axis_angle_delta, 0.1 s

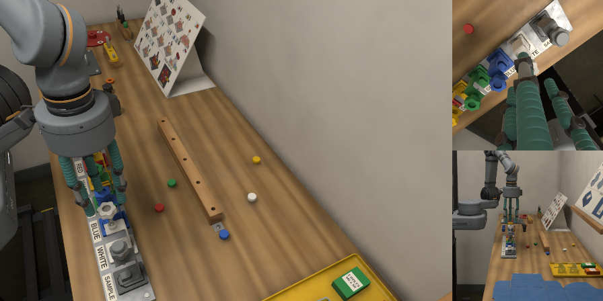R 311 -101 191, 0 -4 -100, 8 -100 4, 50. Base. Camera 318 -529 672, 36 63 -69, 89 -46 4

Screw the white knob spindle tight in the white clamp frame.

position: 0.0 -0.4 -0.4; rotation: 0.30 0.00 0.95 8.4
base: 0.0 0.0 0.0
